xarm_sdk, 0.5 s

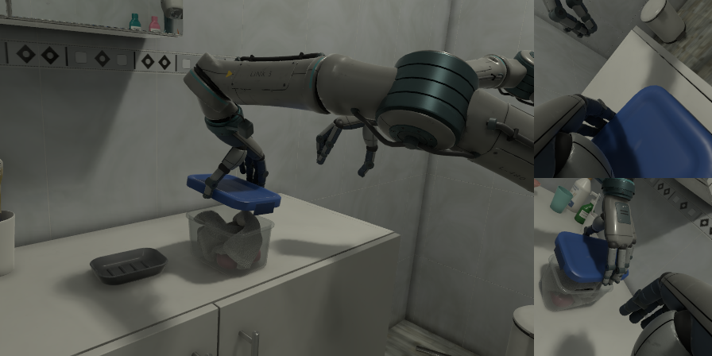R 522 106 994, 18 11 -98, 82 53 21, 70, tips 15 5 122, 21 90 123, 4 90 123, -13 91 120, -28 91 104. L 643 284 944, 24 8 -97, 5 99 9, 93, tips 15 19 118, 21 -112 114, 4 -111 120, -12 -112 115, -28 -102 98. Camera 107 865 1167, 60 -76 -24, -77 -63 6
right.set_servo_cartesian([522.4, 106.4, 994.4, 168.0, 0.3, 122.7])
right.set_gripper_position(638)
right.move_thumb(15.3, 5.2, 122.3)
right.move_index(20.7, 89.8, 122.6)
right.move_middle(4.0, 90.3, 122.8)
right.move_ring(-12.7, 90.5, 119.6)
right.move_little(-28.3, 90.8, 103.7)
left.set_servo_cartesian([643.3, 283.8, 943.7, 174.6, 13.5, 175.9])
left.set_gripper_position(850)
left.move_thumb(15.0, 18.8, 117.9)
left.move_index(21.4, -112.1, 114.4)
left.move_middle(4.2, -110.7, 119.7)
left.move_ring(-12.2, -112.4, 115.5)
left.move_little(-28.0, -102.2, 98.0)

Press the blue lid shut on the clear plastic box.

right.set_servo_cartesian([522.2, 106.8, 994.4, 168.0, 0.3, 122.7])
right.set_gripper_position(636)
right.move_thumb(15.4, 4.8, 122.6)
right.move_index(20.7, 90.0, 122.8)
right.move_middle(4.1, 90.3, 122.6)
right.move_ring(-12.6, 90.7, 119.6)
right.move_little(-28.2, 90.9, 103.3)
left.set_servo_cartesian([647.5, 277.9, 907.0, 174.9, 14.6, 175.0])
left.move_thumb(14.1, -13.8, 123.1)
left.move_index(20.5, -88.4, 120.9)
left.move_middle(4.5, -98.9, 122.0)
left.move_ring(-11.7, -106.8, 118.0)
left.move_little(-28.1, -102.9, 97.6)
